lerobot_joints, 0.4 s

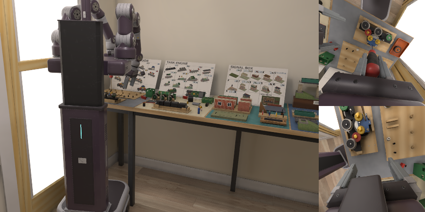R joints 4 -2 92 68 45 24 -120, 368 -147 113, 9 29 -95, 96 -28 0, 94. L joints -29 28 30 88 0 34 26, 415 -9 208, -1 1 -100, 5 100 1, 30. Torso joints 825. Base. Camera -1618 -545 507, 96 8 -26, 9 -100 3
{"right_j1.pos": 4.3, "right_j2.pos": -1.6, "right_j3.pos": 91.6, "right_j4.pos": 68.2, "right_j5.pos": 45.3, "right_j6.pos": 24.4, "right_j7.pos": -119.8, "right_grip.pos": 100, "left_j1.pos": -29.3, "left_j2.pos": 27.7, "left_j3.pos": 30.0, "left_j4.pos": 88.3, "left_j5.pos": -0.2, "left_j6.pos": 34.4, "left_j7.pos": 26.4, "left_grip.pos": 32, "t1.pos": 824.5, "forward.pos": 0.0, "left.pos": 0.0, "turn_left.pos": 0.0}

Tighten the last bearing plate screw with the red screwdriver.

{"right_j1.pos": 4.3, "right_j2.pos": -1.6, "right_j3.pos": 91.6, "right_j4.pos": 68.2, "right_j5.pos": 45.3, "right_j6.pos": 24.4, "right_j7.pos": -119.8, "right_grip.pos": 100, "left_j1.pos": -30.4, "left_j2.pos": 27.7, "left_j3.pos": 30.0, "left_j4.pos": 88.2, "left_j5.pos": -0.3, "left_j6.pos": 34.5, "left_j7.pos": 81.8, "left_grip.pos": 22, "t1.pos": 824.6, "forward.pos": 0.0, "left.pos": 0.0, "turn_left.pos": 0.0}
